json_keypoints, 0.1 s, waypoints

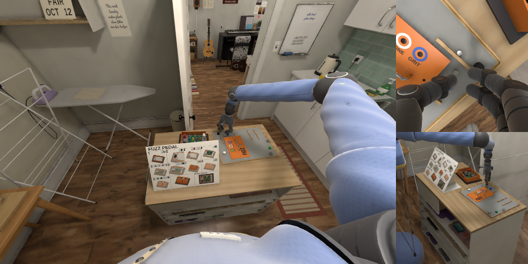R 858 -324 79, 11 2 -99, 74 67 9, 15, tips 0 -19 176, 15 18 178, -15 18 178. Base. Camera 138 -18 864, 68 -9 -73, -13 -99 0
{"arm": {"points": [845.0, -326.5, 198.3, 845.1, -335.9, 77.4, 870.7, -312.9, 80.6], "thumb": [0.0, -19.4, 176.5], "index": [15.2, 17.7, 178.0], "middle": [-15.2, 17.6, 177.7]}, "base": [0.0, 0.0, 0.000]}

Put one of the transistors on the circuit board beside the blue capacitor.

{"arm": {"points": [846.8, -343.1, 185.6, 847.9, -352.2, 64.7, 874.6, -330.7, 68.2], "thumb": [0.0, -19.4, 176.2], "index": [15.2, 18.0, 178.4], "middle": [-15.2, 17.7, 177.6]}, "base": [-0.1, 0.0, 0.000]}
